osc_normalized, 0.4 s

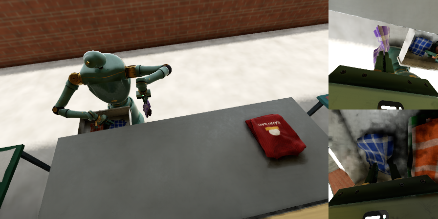R 387 -42 701, 1 62 -78, 0 -78 -62, 31. L 420 318 970, 0 0 -100, -1 -100 0, 3. Base. Camera 1302 377 1955, -62 7 -78, 16 99 -4

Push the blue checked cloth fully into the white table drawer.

[0.002, 0.015, -0.027, 0.000, 0.000, 0.000, 0.74, 0.000, 0.000, 0.000, 0.000, 0.000, 0.000, 0.99, 0.000, 0.000, 0.000]
